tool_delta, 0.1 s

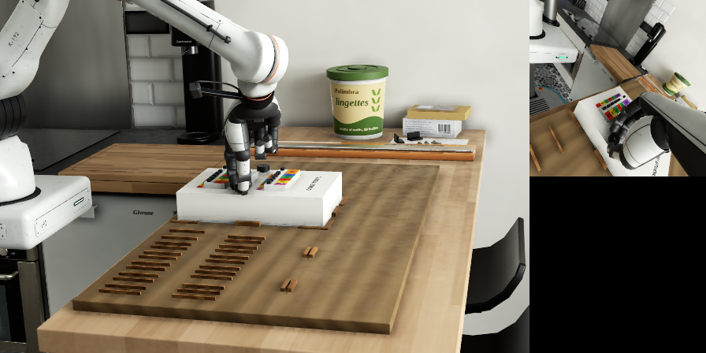R -62 444 1671, -2 100 -1, -14 0 99, 18, tips 21 48 176, 34 88 178, 9 86 178, -14 57 90, -30 56 81. Base. Camera 544, -1 25 97, 100 4 0

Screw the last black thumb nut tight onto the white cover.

R502501500500500543485t502517495i499491497m500491496r500500496l501501496 B500500500
